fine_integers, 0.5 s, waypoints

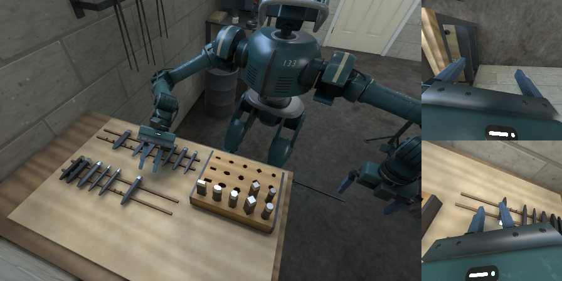R 630 -172 119, 78 20 -60, 50 -77 40, 32. L 379 420 114, 0 0 -100, 0 100 0, 110. Base. Camera 852 190 664, -58 -35 -74, -53 85 1
62953,-17163,11929,25042,10197,13498,3168,37863,42037,11356,11,-31412,8,11000,0,0,0

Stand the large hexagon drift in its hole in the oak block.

64654,-21762,8529,29569,3094,12276,3168,37747,42045,11375,6,-31413,12,11000,11,48,-1
